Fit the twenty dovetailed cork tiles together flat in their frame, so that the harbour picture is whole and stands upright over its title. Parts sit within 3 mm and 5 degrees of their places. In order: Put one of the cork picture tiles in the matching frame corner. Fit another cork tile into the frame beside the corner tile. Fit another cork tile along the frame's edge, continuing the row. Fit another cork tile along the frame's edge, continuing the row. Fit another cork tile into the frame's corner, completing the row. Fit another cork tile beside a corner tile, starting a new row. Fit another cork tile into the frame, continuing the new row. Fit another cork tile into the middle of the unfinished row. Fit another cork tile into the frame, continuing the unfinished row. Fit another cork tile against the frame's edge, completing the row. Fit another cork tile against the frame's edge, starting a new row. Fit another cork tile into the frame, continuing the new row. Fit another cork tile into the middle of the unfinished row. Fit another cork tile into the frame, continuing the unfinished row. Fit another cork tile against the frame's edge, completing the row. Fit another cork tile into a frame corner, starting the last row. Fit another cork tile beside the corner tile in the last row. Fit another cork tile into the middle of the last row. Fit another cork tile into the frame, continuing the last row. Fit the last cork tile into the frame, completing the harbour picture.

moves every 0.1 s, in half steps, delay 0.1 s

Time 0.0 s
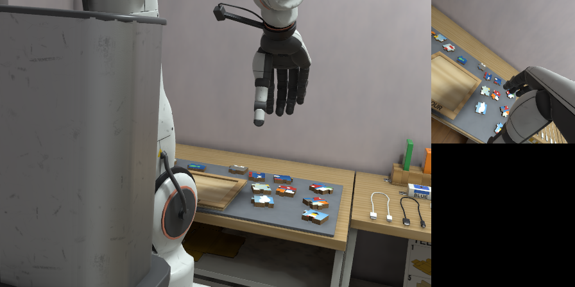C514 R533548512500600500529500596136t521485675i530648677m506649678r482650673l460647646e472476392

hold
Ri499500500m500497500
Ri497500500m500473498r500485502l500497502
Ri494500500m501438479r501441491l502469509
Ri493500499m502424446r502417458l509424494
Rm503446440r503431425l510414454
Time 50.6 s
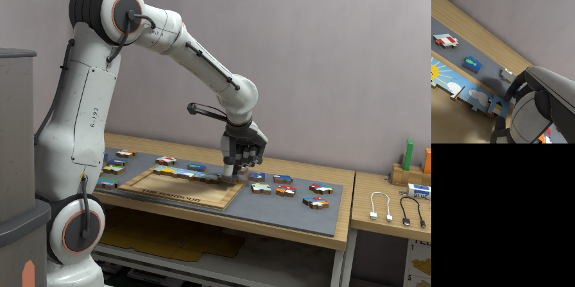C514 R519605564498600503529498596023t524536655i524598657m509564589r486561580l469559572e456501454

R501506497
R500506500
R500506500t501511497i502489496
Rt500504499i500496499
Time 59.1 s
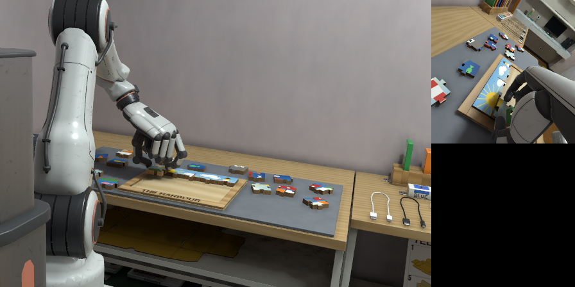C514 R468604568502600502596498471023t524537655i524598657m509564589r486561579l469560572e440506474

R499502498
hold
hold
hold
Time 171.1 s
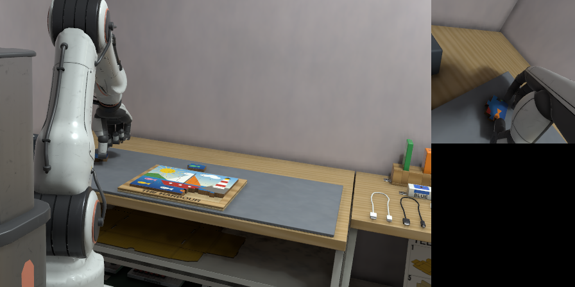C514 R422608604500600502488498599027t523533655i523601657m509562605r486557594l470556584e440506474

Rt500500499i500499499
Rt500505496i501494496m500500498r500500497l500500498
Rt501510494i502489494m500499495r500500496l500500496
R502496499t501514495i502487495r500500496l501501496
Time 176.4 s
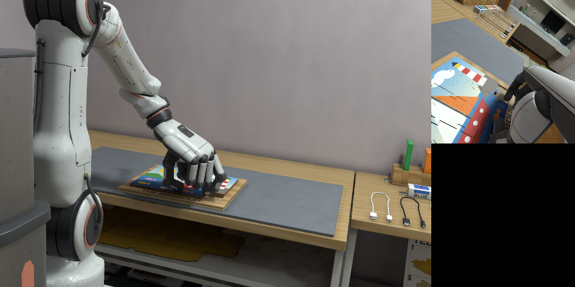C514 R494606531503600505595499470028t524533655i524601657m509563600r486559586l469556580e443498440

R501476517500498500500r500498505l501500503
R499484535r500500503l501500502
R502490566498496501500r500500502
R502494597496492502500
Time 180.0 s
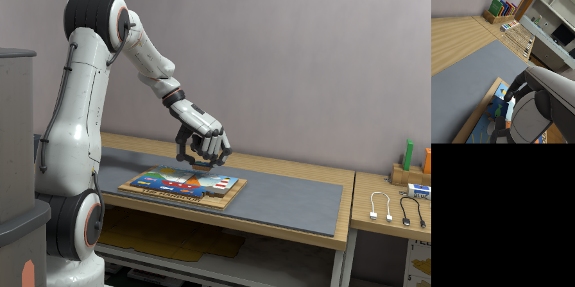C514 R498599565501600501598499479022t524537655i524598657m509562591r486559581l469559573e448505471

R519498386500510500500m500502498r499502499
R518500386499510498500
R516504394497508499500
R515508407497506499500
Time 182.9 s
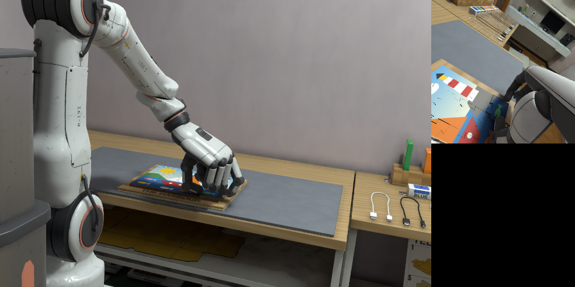C514 R505606528504600506595498469024t524537655i524598657m509564589r485560580l469559573e443498439

Rt500497500i500503500
Rt499497500i499503500m500499504r500499502l500499502
Rm500499508r500498506l500499504
Ri500500499m500499508r500499505l501498504
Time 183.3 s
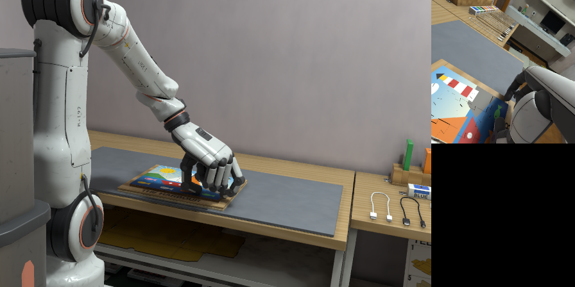C514 R505606528504600506595498469028t524534655i523601657m509564591r486560581l469558574e443498439

Rt500499500m500500509r500498509l501498507
R501488497m500499508l501498506
R501474497m500499507r500499507l500500504
R506468498500490500500r500500503l501500502
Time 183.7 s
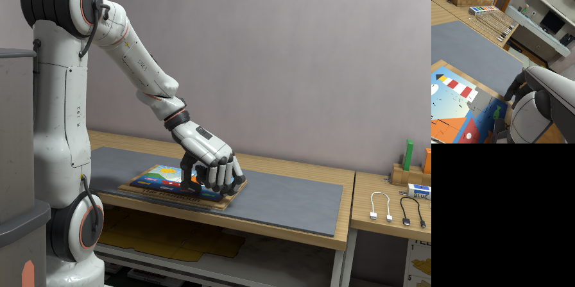C514 R505604527504600506595498469028t523533655i523601656m509562603r486557591l469556582e443498439

R509466496498480501500r500500502l501500502
R519450494494464502500
R527428493493448503500l501499502
R528418490494442502500
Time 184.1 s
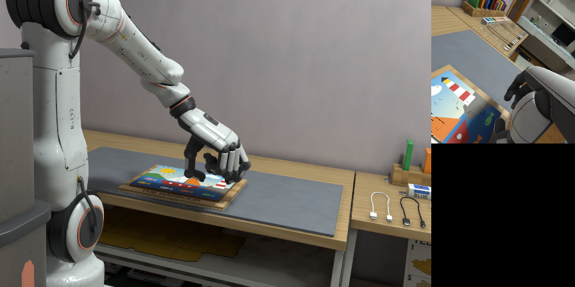C514 R508595527501600504599499490028t523533655i523601656m509562605r486557594l470556584e441498432

R527422491494444500500
R521440493496458500500
R514460496497472499500
R507480497499486498500
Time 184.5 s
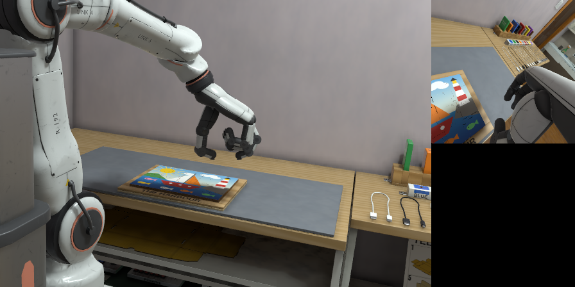C514 R513580525499600500597501526028t523533655i523601656m509562605r486557594l470555585e435500422

hold
hold
hold
hold
hold
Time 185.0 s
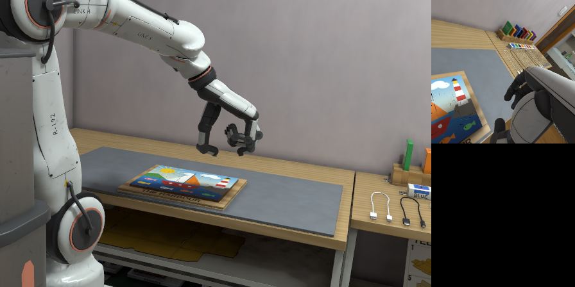C514 R514579525500600500596500529028t523533655i523601656m509562605r486557594l470555585e433500421

R498500501
R498502501
hold
hold
hold
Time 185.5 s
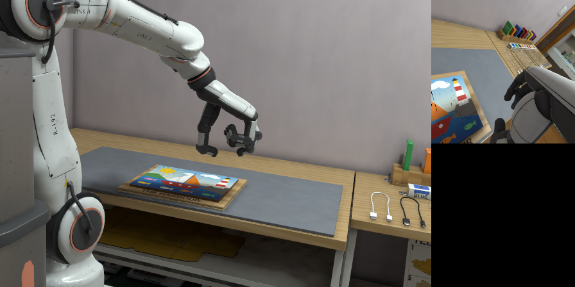C514 R513579525500600500596500529028t523533655i523601656m509562605r486557594l470555585e433500421

hold
hold
hold
hold
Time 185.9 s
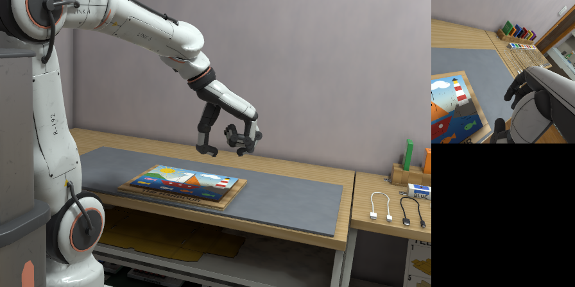C514 R513579525500600500596500529028t523533655i523601656m509562605r486557594l470555585e433500421

hold
hold
hold
hold
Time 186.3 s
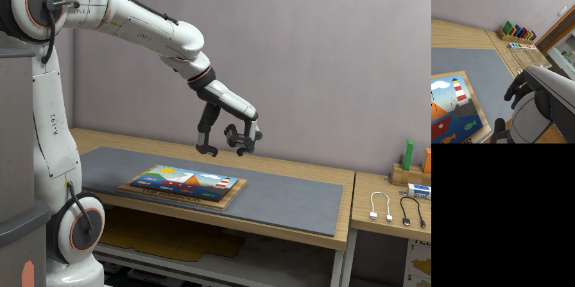C514 R513579525500600500596500529028t523533655i523601656m509562605r486557594l470555585e433500421

done
